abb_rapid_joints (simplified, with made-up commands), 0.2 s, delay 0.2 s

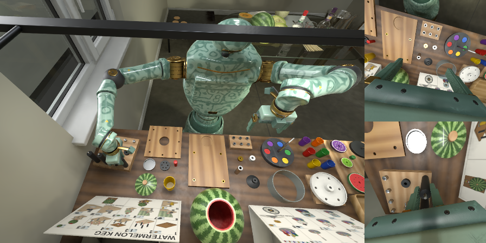R joints 123 63 -121 79 -108 96 -116, 533 -477 120, 0 0 -100, 99 15 0, 25. L joints 138 34 -99 101 162 -119 107, 453 142 328, 0 0 -100, 0 100 0, 110. Torso joints 249. Base. Camera 810 -176 877, -56 -2 -83, -5 100 1
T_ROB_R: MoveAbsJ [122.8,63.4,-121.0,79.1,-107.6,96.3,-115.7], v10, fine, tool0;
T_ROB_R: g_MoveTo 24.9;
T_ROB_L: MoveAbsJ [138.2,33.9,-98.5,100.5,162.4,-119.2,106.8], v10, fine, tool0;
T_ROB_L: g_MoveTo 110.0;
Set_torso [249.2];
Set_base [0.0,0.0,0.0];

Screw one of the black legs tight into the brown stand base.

T_ROB_R: MoveAbsJ [125.4,63.1,-121.2,79.3,-108.3,99.4,-117.2], v80, fine, tool0;
T_ROB_R: g_MoveTo 14.3;
T_ROB_L: MoveAbsJ [138.2,34.0,-98.5,100.6,162.4,-119.2,106.8], v10, fine, tool0;
Set_base [0.1,0.2,0.0];
